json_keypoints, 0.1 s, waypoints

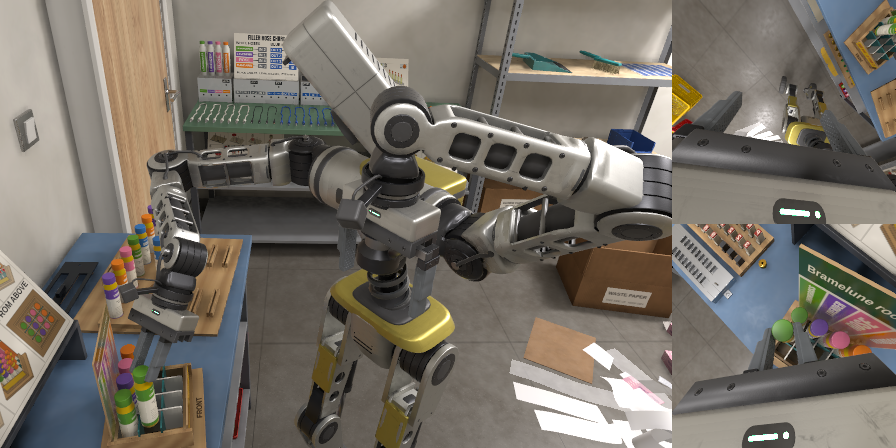R 513 -96 192, 55 17 -82, 30 -95 0, 27. L 320 246 493, 0 0 -100, 0 -100 0, 110. Base. Camera 719 570 865, -60 -62 -50, -74 67 6
{"right": {"points": [447.3, -115.9, 290.4, 506.1, -73.3, 192.0, 520.0, -117.7, 192.1]}, "left": {"points": [320.5, 245.5, 612.9, 320.6, 180.5, 493.0, 320.4, 310.5, 492.9]}, "base": [0.0, 0.0, 0.000]}

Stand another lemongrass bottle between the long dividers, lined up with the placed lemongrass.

{"right": {"points": [447.2, -116.0, 270.3, 506.7, -75.3, 172.0, 519.4, -115.8, 172.1]}, "base": [-0.2, -0.1, 0.000]}
